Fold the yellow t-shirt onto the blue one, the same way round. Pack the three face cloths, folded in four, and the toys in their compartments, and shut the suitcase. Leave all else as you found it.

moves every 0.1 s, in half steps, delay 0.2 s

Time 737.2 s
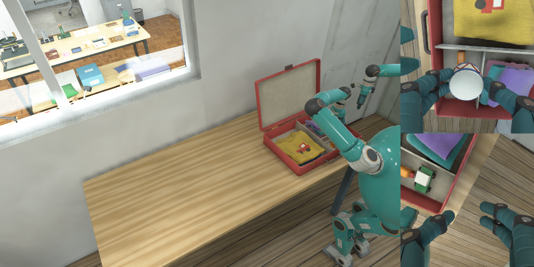C542 R723774596499600500557501582035t500473646i512526647m488526646e797731600 L676785563499600499453500588040t500529645i512473646m488471647e620710518

R532496526500522500500 L555512520502500498500
R532496524500522500500 L553518519
R532496524500522500500 L551524517
R532496524500522500500 L549530519
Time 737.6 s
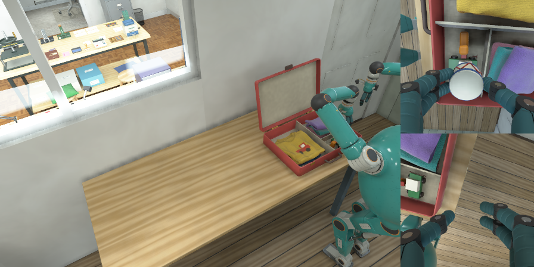C542 R731773602499600499570501571035t500473646i512526647m488526646e804731597 L689788568500600500453500588040t500529645i512473646m488471647e630711527

R532498524500522498500 L549536519
R529498522500522498500 L549540517
R527498522502522500500 L547542517
R527500520502520500500 L543538517
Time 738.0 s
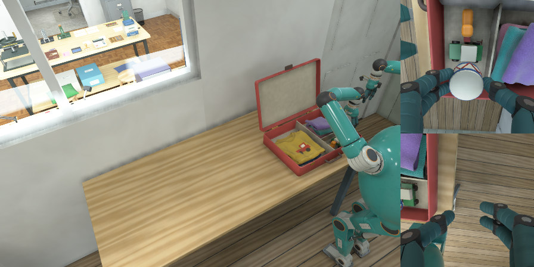C542 R738773607500600499582500558035t500473646i512526647m488526646e809732594 L700796572500600500453500588040t500529645i512473646m488471647e639715535

R517500513500512500500 L527522510
L508508503
hold
hold
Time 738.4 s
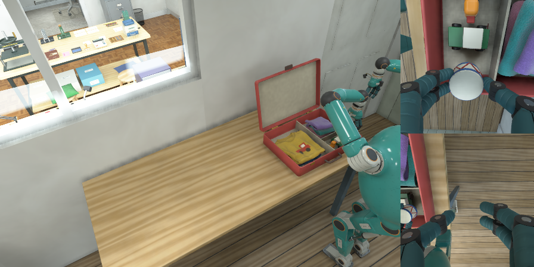C542 R741773610500600500587500550035t500473646i512526647m488526646e812733592 L706801575500600500453500588040t500529645i512473646m488471647e645719539

hold
hold
L500502500
L500506500
L500510498
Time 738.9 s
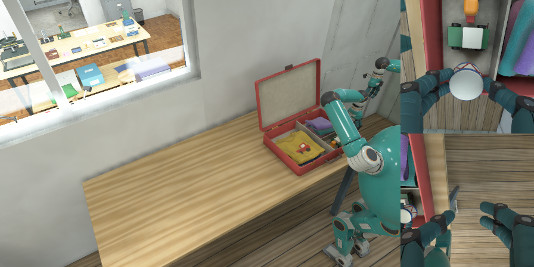C542 R741773610500600500587500550035t500473646i512526647m488526646e812733592 L706801575500600500453500588040t500529645i512473646m488471647e645719539

L500510498
L500510500
L500512500
L502512500
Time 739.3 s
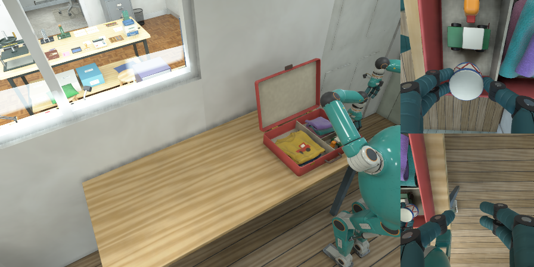C542 R741773610500600500587500550035t500473646i512526647m488526646e812733592 L706804574500600500453500588040t500529645i512473646m488471647e645720539

L502510500
L500510500
L500512500e508498501
L500512500e508498501
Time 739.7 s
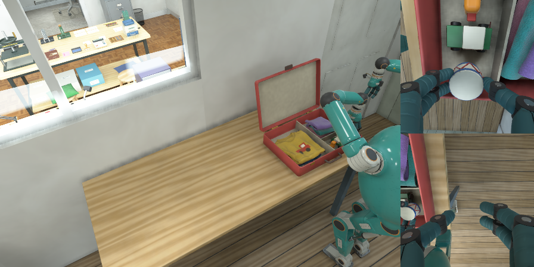C542 R741773610500600500587500550035t500473646i512526647m488526646e812733592 L706806575500600500453500588040t500529645i512473646m488471647e645721540

L500510500e504504504
L500510500500500502500
L500510500
L500512500
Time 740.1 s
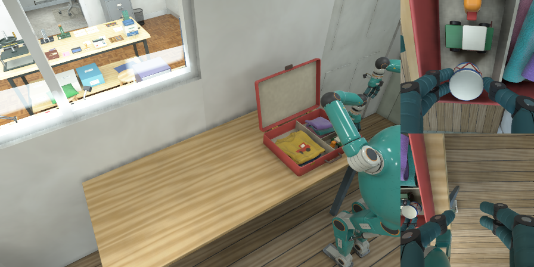C542 R741773610500600500587500550035t500473646i512526647m488526646e812732592 L706808574500600500453500588040t500529645i512473646m488471647e646721540

L500512500
L500512500
L502510500
L502510500
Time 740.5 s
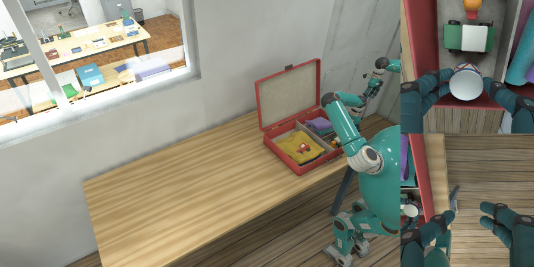C542 R741773610500600500587500550035t500473646i512526647m488526646e812732592 L706811575499600500453500588040t500529645i512473646m488471647e647722541

L500510500
L500510500
L500512500
L500512500
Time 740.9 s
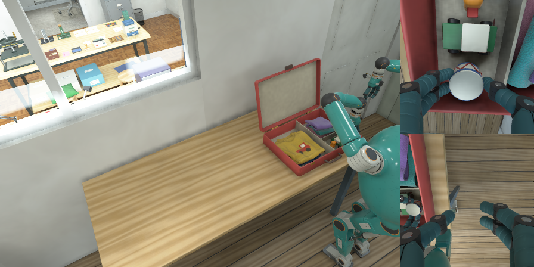C542 R741773610500600500587500550035t500473646i512526647m488526646e812732592 L706813575499600500453500588040t500529645i512473646m488471647e647723542

L500510500
L500510500
L500512500
L500512500
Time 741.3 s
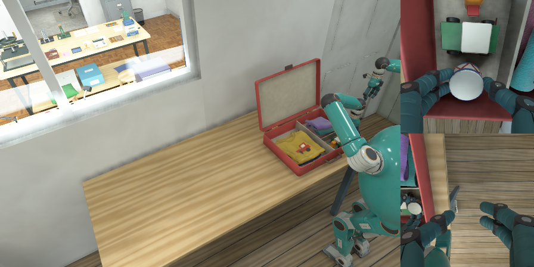C542 R741773610500600500587500550035t500473646i512526647m488526646e812732592 L706816574499600500453500588040t500529645i512473646m488471647e648725542

L502510500
hold
hold
hold
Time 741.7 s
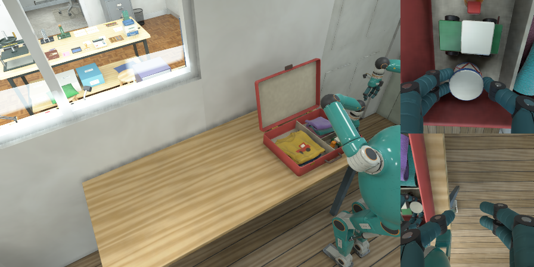C542 R741773610500600500587500550035t500473646i512526647m488526646e812732592 L706818574499600500453500588040t500529645i512473646m488471647e648726543

L498502500
L498504500
L500506500
L500508500
L500508500
L500508500
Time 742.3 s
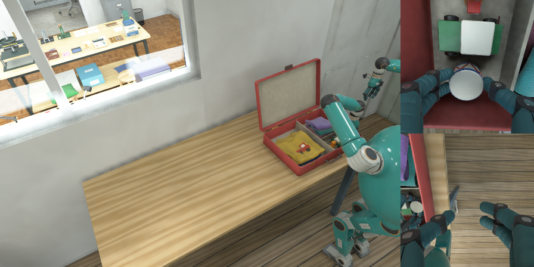C542 R741773610500600500587500550035t500473646i512526647m488526646e812732592 L706819575499600500453500588040t500529645i512473646m488471647e648727543

L500508500
L500506500
L500506500500502498500
L500508500
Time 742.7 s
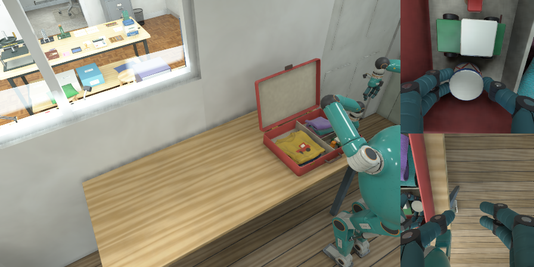C542 R741773610500600500587500550035t500473646i512526647m488526646e812732592 L706821574499600500453500588040t500529645i512473646m488471647e648728544

L498508500
L500506500
L500504498
L500500500
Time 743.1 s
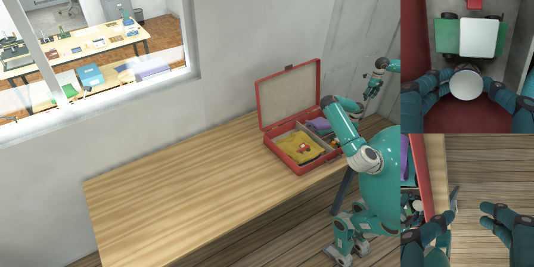C542 R741773610500600500587500550035t500473646i512526647m488526646e812732592 L706822575500600500453500588040t500529645i512473646m488471647e648729544

hold
L500500500
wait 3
Lt500493499i500505499m500506499
Lt500501500i500501500m500501500
L500500500500498500500t500501500i500498500m500499500
Lt500502500i500497500m500497500
Lt500503500i500496500m500496500
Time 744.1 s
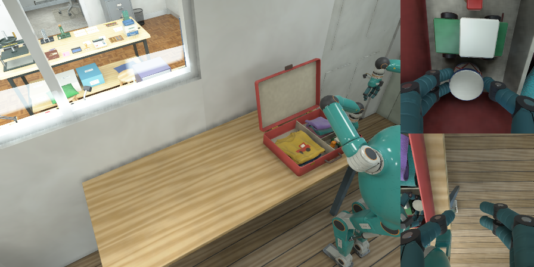C542 R741773610500600500587500550035t500473646i512526647m488526646e812732592 L706822574500600500453500588041t500530646i512473647m488470647e648729544

hold
Li500497500m500499500
hold
Lt500501500i500498500
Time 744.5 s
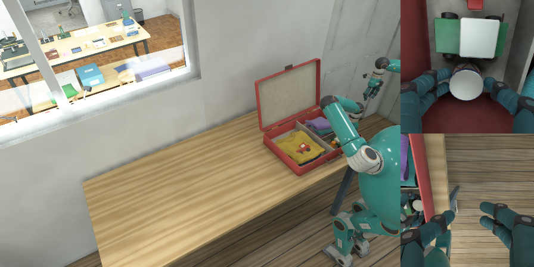C542 R741773610500600500587500550035t500473646i512526647m488526646e812732592 L706822574500600500453500588049t500533646i512468647m488467647e648729544

hold
L500496500500500502500
L502474500
L502448500
L500440500
L500438498
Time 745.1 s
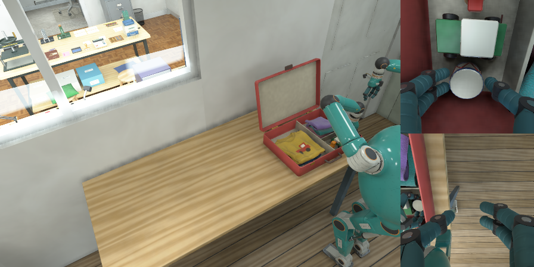C542 R741773610500600500587500550035t500473646i512526647m488526646e812732592 L706820574499600500453500588050t500534646i512467647m488467647e648727544

L498438498
L496436498
L490438499
L484440497
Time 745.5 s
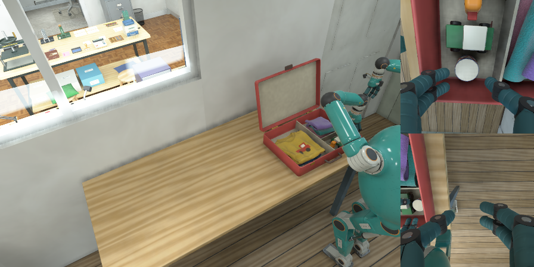C542 R741773610500600500587500550035t500473646i512526647m488526646e812732592 L706806574499600500453500588050t500534646i512467647m488467647e646720540

L478446495
L476454494
L476462494
L476468494
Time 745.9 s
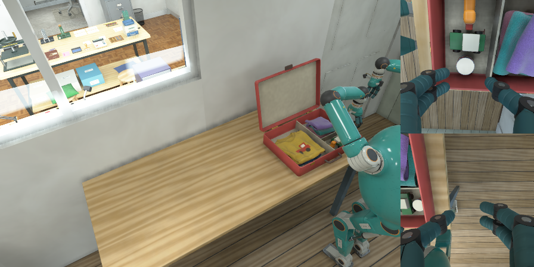C542 R741773610500600500587500550035t500473646i512526647m488526646e812732592 L703793573500600500453500588050t500534646i512467647m488467647e642714535

L471470492
L467470492
L465472490
L463472488
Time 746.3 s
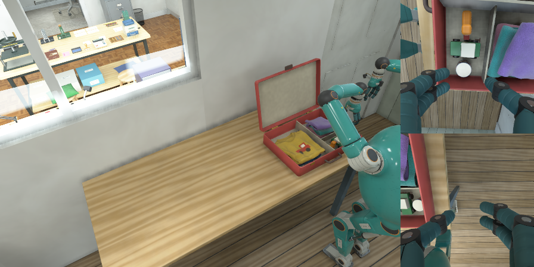C542 R741773610500600500587500550035t500473646i512526647m488526646e812732592 L697785572500600500453500588050t500534646i512467647m488467647e637711531

L461474488
L457474489e470486468
L455474487
L453476485
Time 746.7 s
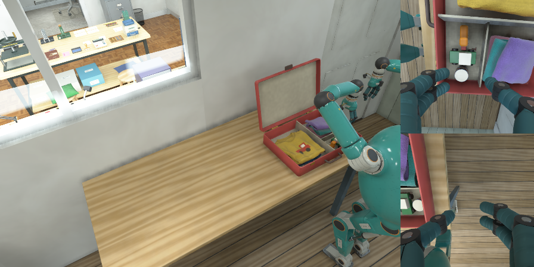C542 R741773610500600500587500550035t500473646i512526647m488526646e812732592 L689779569500600500453500588050t500534646i512467647m488467647e630709525

L449478485
L447478485
L445478484
L441480482
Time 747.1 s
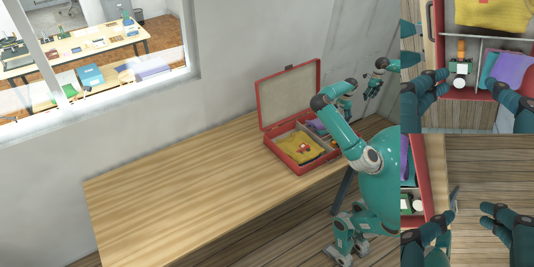C542 R741773610500600500587500550035t500473646i512526647m488526646e812732592 L677773566500600500453500588050t500534646i512467647m488467647e620707516

L439482482
L437484482
L432486478
L430488478e467506450
